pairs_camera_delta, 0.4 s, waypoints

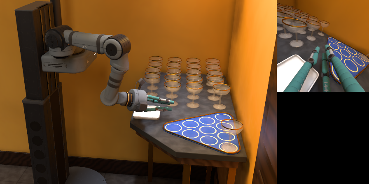R 144 60 1675, 90 13 41, 40 -60 -69, 25. Base. Camera 801, 1 -91 -40

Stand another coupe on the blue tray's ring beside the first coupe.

position x=-83 y=-59 z=+117 rotation rx=+0.4 ry=-26.9 rz=-11.7 | base forward=+0 left=+0 turn_left=+0.0
